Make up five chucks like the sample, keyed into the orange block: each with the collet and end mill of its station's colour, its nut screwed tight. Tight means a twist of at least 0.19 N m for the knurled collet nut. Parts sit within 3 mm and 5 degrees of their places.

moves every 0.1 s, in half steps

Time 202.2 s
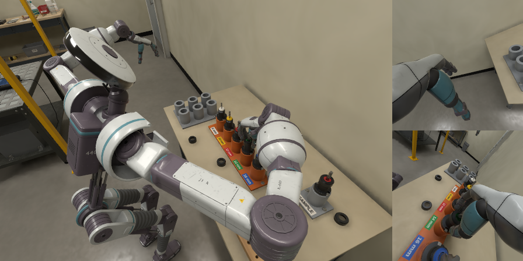C543 R545688427502600501450500586055t522520653i534596655m509596655e533625299 L401647605500600500425500433119t522514652i530370654m506370654e284622536

R500500502498398502500
R500498502496390503500e558466606
R498498502496388503500
R499498504496388501500e550472617
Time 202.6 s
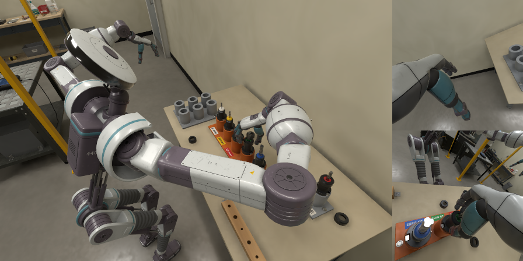C543 R545688427501600502404500527055t522520653i534596655m509596655e544619318 L401647605500600500425500433119t522514652i530370654m506370654e285623536

R498500502496390501500e541472611 Le500502500
R498498502496388501500e532464608
R498500502496388499500e525470597
R499496504496388499500e518474584
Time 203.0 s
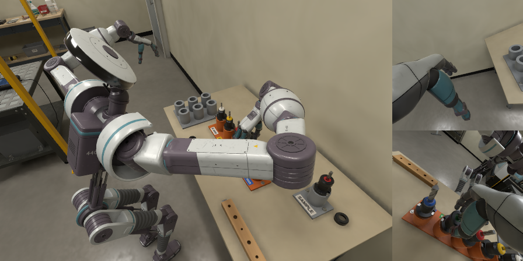C543 R545688427500600502409501458055t522520653i534596655m509596655e550613338 L401647605500600500425500434119t522514652i530370654m506370654e285623536

R498500500495390497500e512478571
R500498500498408498500
R500498500498436498500
R500498500498464498500
